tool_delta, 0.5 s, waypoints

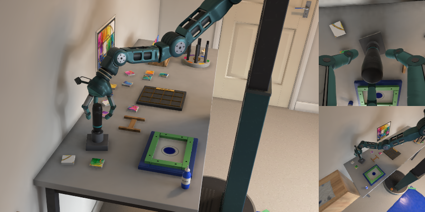R -190 762 1308, -9 100 0, 68 6 73, 66, tips 0 -41 153, 36 21 152, -35 20 153. Base. Camera 916, 4 48 88, 100 -8 0

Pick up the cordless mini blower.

R500501499500500500476t500513500i490494500m512494500 B501500500
